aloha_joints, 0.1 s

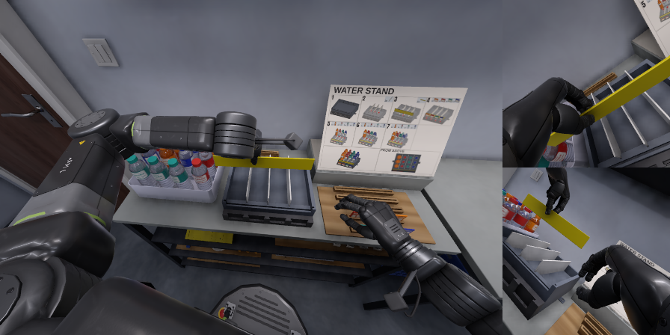R joints 3 65 -28 136 3 -12 50, 386 -133 153, 52 48 -71, 52 48 71, 16, tips 15 31 124, 24 62 125, 7 62 125, -10 41 66, -21 39 59. L joints 88 42 -77 131 48 -104 93, 436 137 226, 13 0 -99, -97 -22 -13, 0, tips 15 -40 124, 23 -55 125, 7 -54 125, -10 -43 56, -22 -42 51. Torso joints 277. Base. Head 19 45. Camera 94 25 586, 63 23 -74, 32 -95 -2
[1.530, 0.732, -1.351, 2.291, 0.835, -1.808, 1.620, 0.00, 0.015, -0.040, 0.124, 0.023, -0.055, 0.125, 0.007, -0.054, 0.125, -0.010, -0.043, 0.056, -0.022, -0.042, 0.051, 0.049, 1.134, -0.493, 2.372, 0.058, -0.216, 0.874, 0.16, 0.015, 0.031, 0.124, 0.024, 0.062, 0.125, 0.007, 0.062, 0.125, -0.010, 0.041, 0.066, -0.021, 0.039, 0.059, 0.277, 0.000, 0.000, 0.000, 0.326, 0.783]

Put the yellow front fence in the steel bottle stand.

[1.607, 0.643, -1.457, 2.393, 0.908, -1.872, 1.841, 0.00, 0.017, -0.056, 0.119, 0.022, -0.048, 0.123, 0.006, -0.047, 0.122, -0.010, -0.043, 0.056, -0.022, -0.042, 0.051, 0.048, 1.134, -0.493, 2.371, 0.058, -0.214, 0.874, 0.16, 0.015, 0.031, 0.124, 0.023, 0.063, 0.125, 0.007, 0.062, 0.125, -0.010, 0.041, 0.066, -0.020, 0.039, 0.059, 0.277, 0.000, 0.000, 0.000, 0.325, 0.782]
